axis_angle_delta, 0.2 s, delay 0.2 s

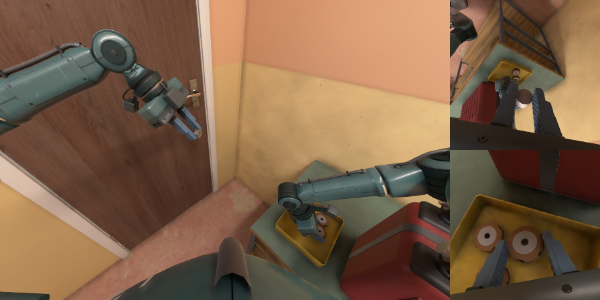R 339 -311 45, -15 -64 -75, -97 23 0, 47. L 441 95 371, 8 -53 -84, 92 -29 27, 21. Base. Head 2 41. Camera 114 3 590, 76 3 -65, 3 -100 0

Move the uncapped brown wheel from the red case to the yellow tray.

right position: 0.0 -0.1 -1.7; rotation: 0.75 -0.65 0.08 0.4; gripper: 3.7
left position: 0.0 0.0 0.0; gripper: 0.0
